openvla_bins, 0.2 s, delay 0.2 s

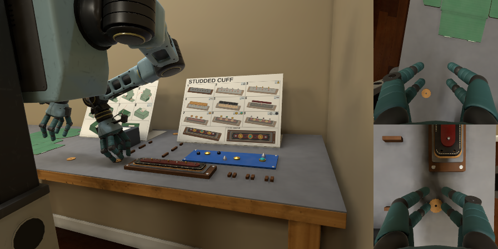R -234 109 885, 38 93 5, -39 21 -90, 21, tips 19 -18 131, 19 18 131, -19 18 131, -19 -18 131. L -515 37 982, -27 92 27, 24 -21 95, 43, tips 19 30 131, 19 -30 131, -19 -30 131, -19 30 131. Base. Camera 293, -6 -98 -20

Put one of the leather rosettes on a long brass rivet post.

128 128 128 128 128 128 26 128 133 127 128 125 128 128 125 128 128 132 128 128 128 128 128 128 128 100 128 128 128 128 128 128 128 128 128 128 128 128 128 128 128
